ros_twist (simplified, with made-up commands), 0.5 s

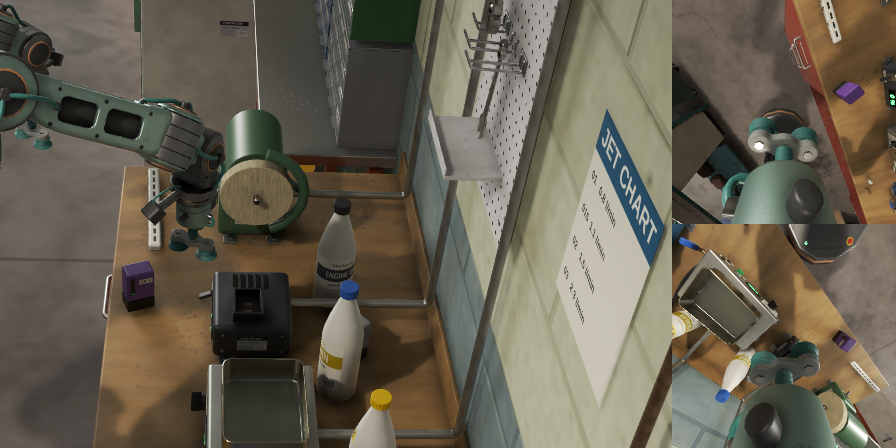R 539 -320 348, 0 0 -100, -22 98 0, 40. L 623 124 303, 0 0 -100, 0 -100 0, 40. Camera -481 -1177 1474, 67 40 -62, 57 -81 10

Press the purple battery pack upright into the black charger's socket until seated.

right_twist: {linear: {x: 0.112, y: 0.169, z: -0.139}, angular: {x: 0.01, y: -0.01, z: 0.52}}
right_gripper: {position: 0.040}
left_twist: {linear: {x: 0.000, y: 0.000, z: 0.000}, angular: {x: 0.00, y: 0.00, z: 0.00}}
left_gripper: {position: 0.040}
